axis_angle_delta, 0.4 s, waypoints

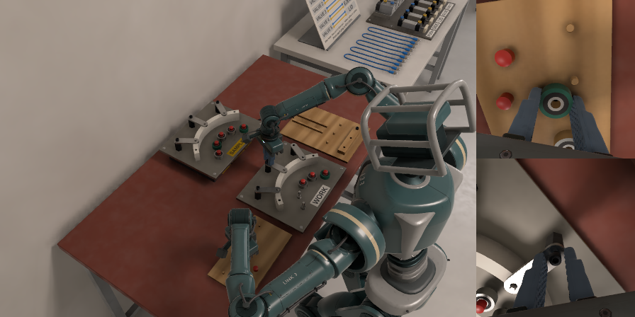R 509 16 63, 0 0 -100, 97 -26 0, 21. L 310 346 15, 0 0 -100, 99 -15 0, 33. Base. Camera -215 813 1239, 51 -45 -74, -69 -72 -3

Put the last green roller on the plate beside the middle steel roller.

right position: -0.8 -3.0 2.9; rotation: -0.01 0.01 1.00 18.6
left position: 0.4 -2.6 4.0; gripper: 0.0
base: 0.0 0.0 0.0
